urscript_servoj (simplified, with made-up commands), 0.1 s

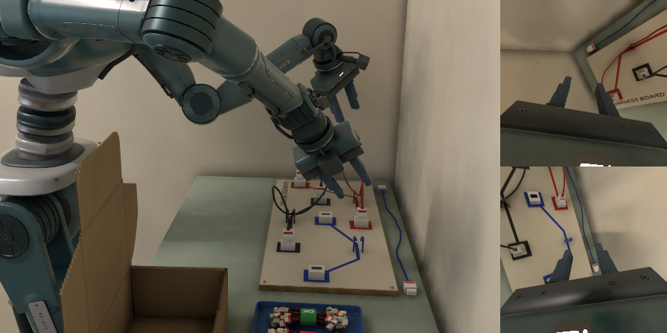R joints 91 30 -121 93 -126 26 -2, 564 -63 944, 49 41 -77, 86 -7 51, 43. L joints 37 -9 17 90 150 97 -68, 569 335 987, 34 30 -89, -62 -64 -45, 46. Torso joints 487. Base. Camera 492 -1166 1335, -10 95 -31, 99 10 0
right: servoj([1.5939, 0.5206, -2.1205, 1.6279, -2.2011, 0.4583, -0.0373])
right: rq_move(155)
left: servoj([0.6436, -0.1548, 0.3018, 1.5690, 2.6133, 1.6905, -1.1860])
left: rq_move(149)
set_torso([0.487])
set_base([0.000, 0.000, 0.0000])

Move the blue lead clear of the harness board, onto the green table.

right: servoj([1.5858, 0.5532, -2.1324, 1.5798, -2.1999, 0.3584, -0.0864])
left: servoj([0.7211, -0.1686, 0.3989, 1.4931, 2.6788, 1.6782, -1.4434])
